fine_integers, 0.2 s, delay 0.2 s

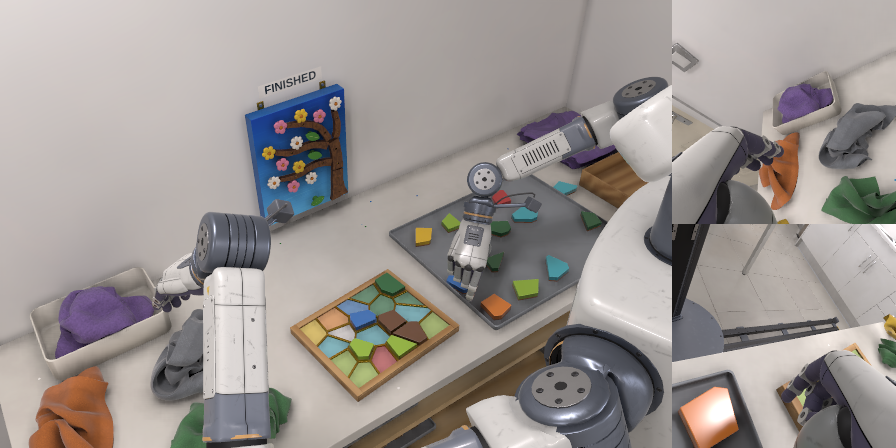R 400 -254 69, 0 0 -100, -30 96 0, 35, tips 15 12 124, 15 81 126, 7 43 74, -10 40 66, -22 39 60. L 564 284 358, 0 0 -100, -100 0 0, 96, tips 15 12 123, 21 -106 124, 4 -106 125, -12 -107 122, -28 -104 102. Base. Camera 13 650 1028, 49 -59 -63, -79 -61 -5
40032,-25391,6948,-4704,31016,7,3517,1473,1220,12435,1454,8124,12563,655,4348,7388,-1028,4023,6585,-2175,3862,5986,56427,28384,35805,22204,-22209,13,9600,1511,1202,12308,2108,-10566,12423,402,-10619,12530,-1250,-10691,12154,-2809,-10437,10222,0,0,0

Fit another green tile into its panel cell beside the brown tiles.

34503,-33053,6609,-8836,30138,-15,3535,1482,1205,12436,1456,8144,12564,656,4349,7399,-1034,4020,6572,-2145,3858,5996,56432,28404,35795,22206,-22210,3,9600,1511,1202,12308,2108,-10566,12423,402,-10619,12530,-1250,-10691,12154,-2809,-10437,10221,-3,-9,-1
